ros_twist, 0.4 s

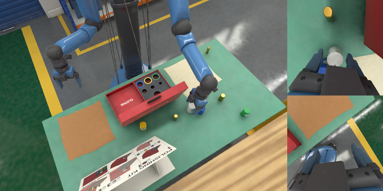R 354 -390 942, 19 -3 -98, -15 -99 0, 94. L 591 242 868, 0 -17 -99, -100 -4 0, 70. Base. Camera 998 -77 1843, -48 7 -88, 20 98 -4

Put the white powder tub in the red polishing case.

right_twist: {linear: {x: 0.000, y: 0.000, z: 0.000}, angular: {x: 0.00, y: 0.00, z: 0.00}}
right_gripper: {position: 0.094}
left_twist: {linear: {x: -0.001, y: 0.000, z: 0.002}, angular: {x: 0.00, y: 0.00, z: 0.00}}
left_gripper: {position: 0.030}
cmd_vel: {linear: {x: 0.000, y: 0.000}, angular: {z: 0.000}}
